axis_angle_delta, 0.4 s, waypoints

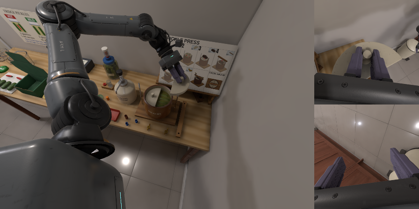R -33 -164 658, -63 10 -77, 76 -8 -64, 94. L 396 455 1169, 36 -73 -58, -90 -44 0, 21. Base. Head 75 57. Camera 178 67 1611, 14 52 -84, 97 -25 0

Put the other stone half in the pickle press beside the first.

right position: 0.0 0.0 0.0
left position: -4.8 4.7 -6.8; rotation: -0.08 0.15 -0.99 1.2; gripper: 0.0
base: 0.0 0.0 0.0
head: -0.1 0.0
